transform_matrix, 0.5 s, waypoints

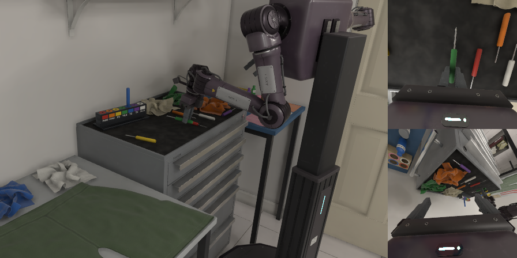R 404 -192 1158, 35 66 -67, -88 47 0, 110. L 366 246 1008, 21 6 -98, 29 -96 1, 13. Base. Camera -652 1168 1545, 67 -64 -39, -67 -74 7
right matrix: -0.317 -0.881 0.352 0.404 -0.587 0.474 0.657 -0.192 -0.745 0.002 -0.667 1.158; gripper: 0.110
left matrix: 0.933 0.293 0.207 0.366 0.288 -0.956 0.057 0.246 0.215 0.007 -0.977 1.008; gripper: 0.013
base: 0.000 0.000 0.000

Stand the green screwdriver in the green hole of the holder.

right matrix: -0.317 -0.881 0.352 0.404 -0.588 0.474 0.656 -0.190 -0.744 0.001 -0.668 1.158
left matrix: 0.772 0.627 0.110 0.382 0.621 -0.779 0.084 0.245 0.138 0.003 -0.990 1.010; gripper: 0.000
